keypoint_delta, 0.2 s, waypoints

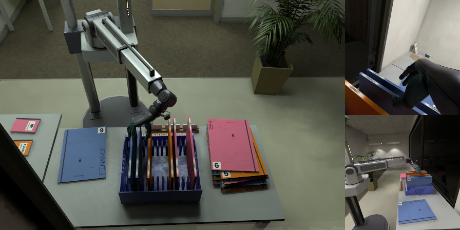R -123 1042 742, -13 89 -43, -96 -22 -17, 36, tips 15 16 123, 21 73 123, 4 62 123, -13 86 119, -28 92 103. Base. Camera 1359, 2 76 65, 100 -3 0

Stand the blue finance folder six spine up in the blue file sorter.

R436514490489494489506497495t500506500i500491500m500499500r500489500l500497501 B500500500
